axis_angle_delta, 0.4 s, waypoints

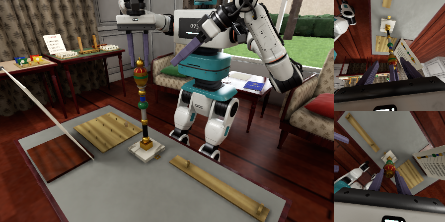R 508 7 425, 0 0 -100, 66 -75 0, 40. L 443 150 451, 25 -68 -69, 94 34 0, 80. Camera 966 573 604, -64 -60 -48, -68 73 -1

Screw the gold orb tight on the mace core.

right position: 0.0 0.0 0.0; rotation: 0.00 0.00 -1.00 0.5; gripper: 0.0
left position: 0.0 0.0 0.0
